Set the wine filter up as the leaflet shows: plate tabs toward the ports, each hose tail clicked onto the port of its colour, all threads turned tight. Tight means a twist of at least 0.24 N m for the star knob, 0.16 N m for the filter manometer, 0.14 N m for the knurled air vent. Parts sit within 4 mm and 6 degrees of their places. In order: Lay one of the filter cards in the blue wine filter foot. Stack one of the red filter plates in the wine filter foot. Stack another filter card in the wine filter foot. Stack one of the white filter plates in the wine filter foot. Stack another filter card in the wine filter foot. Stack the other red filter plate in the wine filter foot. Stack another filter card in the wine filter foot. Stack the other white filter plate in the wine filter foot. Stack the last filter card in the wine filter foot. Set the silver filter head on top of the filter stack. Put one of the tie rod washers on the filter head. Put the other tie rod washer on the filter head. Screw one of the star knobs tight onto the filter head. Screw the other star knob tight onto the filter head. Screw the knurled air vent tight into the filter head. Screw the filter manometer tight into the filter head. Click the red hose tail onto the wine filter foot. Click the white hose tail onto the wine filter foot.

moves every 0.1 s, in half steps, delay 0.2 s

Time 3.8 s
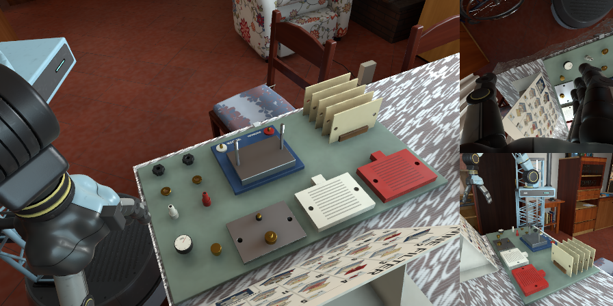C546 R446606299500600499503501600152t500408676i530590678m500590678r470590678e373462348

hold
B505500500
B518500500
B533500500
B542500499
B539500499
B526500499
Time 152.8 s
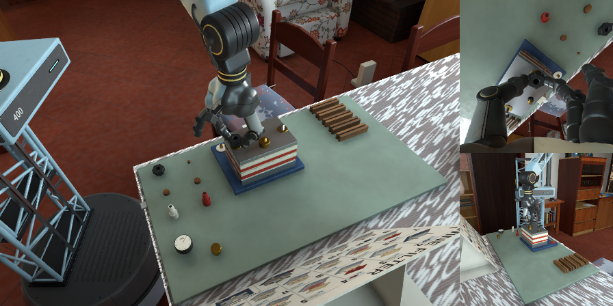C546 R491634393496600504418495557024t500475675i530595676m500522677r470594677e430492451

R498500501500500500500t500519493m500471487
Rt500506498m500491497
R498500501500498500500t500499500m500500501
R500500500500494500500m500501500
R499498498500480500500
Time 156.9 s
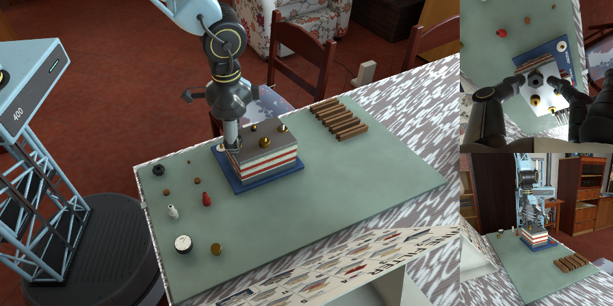C546 R491633392502600505507495600043t500466676i530625657m500532678r470625657e417477371

R500500500500502500500t500510500
Rt500505500m500494500
Rt500501500m500494500
R500500500500502500500t500506498i500498502m500490497r500498501
R500500500500512500500t500516494i500495504m500478490r500495504
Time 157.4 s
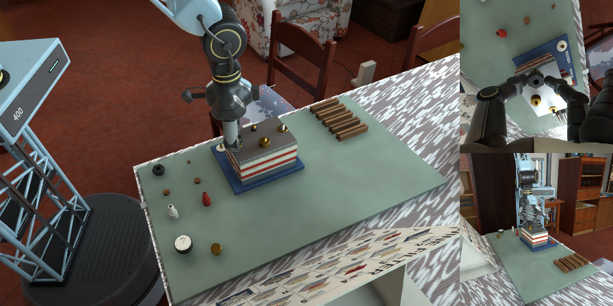C546 R491633392502600505508494600029t500472676i530625657m500525678r470625657e418477371

R500500500501528502500t500524490i500493506m500468484r500493506
R500500500501552502500t500522491i500492506m500470486r500492506
R500498500500574500500t500524490i500492506m500467484r500492506
R498498501499590498500t500525490i500492506m500465483r500492506
R499498503500602500500t500526490i500492505m500464482r500492505
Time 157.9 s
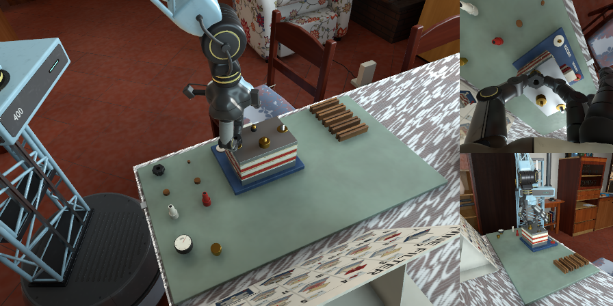C546 R491634392502600505533494594024t500474675i530617663m500522677r470616664e418476374

R501498502500608500500i500492505r500492505
R501498502500610500500t500525490i500492505r500492505
R501498502500610500500i500492505m500465483r500492505
R500498500500610500500t500524490i500492504r500492505
R500498500500610500500i500492504m500466484r500493504
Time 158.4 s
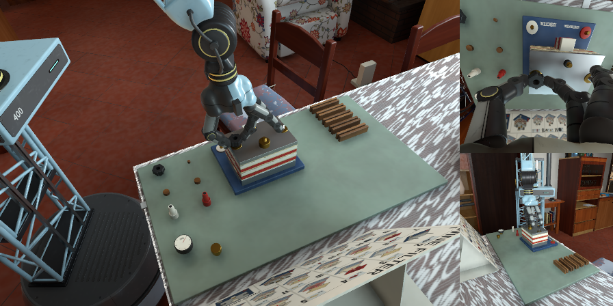C546 R491634392506600502595493531024t500475675i530605671m500522677r470605671e419473390

R501498502498610501500i500493504
R501498502498610501500
R501498502497610499500
R500498500499610498500
R500498500500610500500
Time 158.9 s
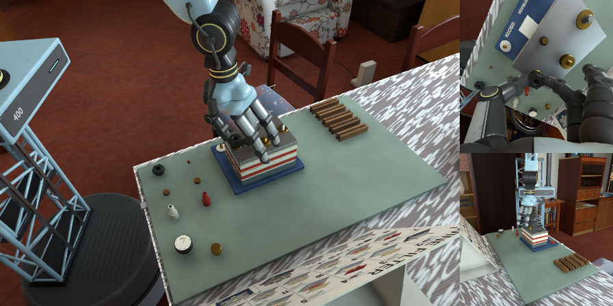C546 R491634392505600497579494439024t500475675i530596676m500522677r470597676e421472408

R500498500500610500500
R500498500498610501500
R500498500498610501500
R500498500500610500500
R500498500499610498500
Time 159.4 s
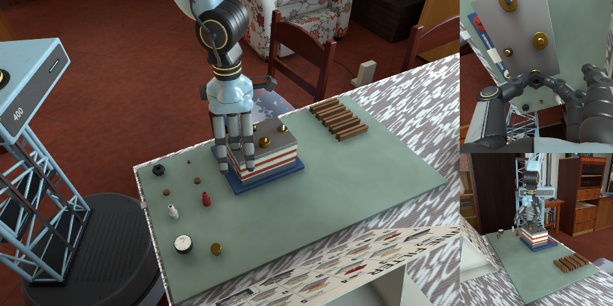C546 R491634392500600494493494400024t500475675i530595677m500522677r470597676e423476425

R500498500500610500500
R500498500500610500500
R500498500500610500500
R498498501498608501500t500523491m500467484
R498498501500608500500
